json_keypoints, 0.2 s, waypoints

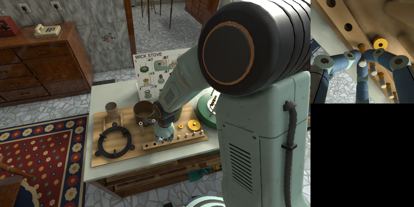R 344 90 892, 0 -1 -100, 50 -87 0, 7, tips 0 -11 146, 10 6 146, -11 6 146. Base. Head -12 50. Camera 47 194 1534, 63 -13 -77, -21 -98 0
{"arm": {"points": [343.9, 90.5, 1012.3, 337.1, 101.3, 892.3, 350.5, 78.2, 892.4], "thumb": [0.0, -10.7, 146.2], "index": [9.5, 5.6, 146.0], "middle": [-10.6, 6.4, 146.2]}, "base": [0.0, 0.0, 0.000], "head": [-0.211, 0.872]}

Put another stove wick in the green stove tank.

{"arm": {"points": [347.1, 82.2, 1052.3, 342.0, 90.5, 932.3, 352.2, 73.3, 932.4], "thumb": [0.0, -2.6, 142.0], "index": [-0.7, -0.7, 139.9], "middle": [0.5, -0.2, 139.8]}, "base": [-0.1, -0.6, 0.000], "head": [-0.223, 0.867]}
